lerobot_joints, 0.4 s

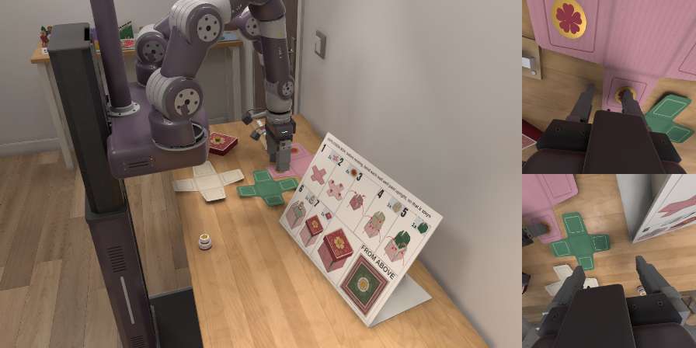R joints -18 25 28 117 0 10 18, 343 -97 176, -1 0 -100, 0 -100 0, 94. L joints -11 55 35 81 1 9 13, 420 121 17, 0 0 -100, 5 -100 0, 52. Torso joints 825. Base. Camera -43 -1127 835, 26 80 -55, 95 -31 -1
{"right_j1.pos": -18.0, "right_j2.pos": 25.2, "right_j3.pos": 27.5, "right_j4.pos": 117.3, "right_j5.pos": -0.5, "right_j6.pos": 10.2, "right_j7.pos": 18.5, "right_grip.pos": 100, "left_j1.pos": -10.7, "left_j2.pos": 54.9, "left_j3.pos": 35.4, "left_j4.pos": 80.8, "left_j5.pos": 1.0, "left_j6.pos": 8.8, "left_j7.pos": 12.7, "left_grip.pos": 55, "t1.pos": 824.8, "forward.pos": 0.0, "left.pos": 0.0, "turn_left.pos": 0.0}

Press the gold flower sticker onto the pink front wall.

{"right_j1.pos": -17.9, "right_j2.pos": 25.4, "right_j3.pos": 27.4, "right_j4.pos": 117.0, "right_j5.pos": -0.4, "right_j6.pos": 10.5, "right_j7.pos": 18.2, "right_grip.pos": 100, "left_j1.pos": -10.8, "left_j2.pos": 56.8, "left_j3.pos": 35.0, "left_j4.pos": 79.5, "left_j5.pos": 0.4, "left_j6.pos": 8.7, "left_j7.pos": 13.4, "left_grip.pos": 55, "t1.pos": 824.5, "forward.pos": -0.1, "left.pos": 0.0, "turn_left.pos": 0.0}
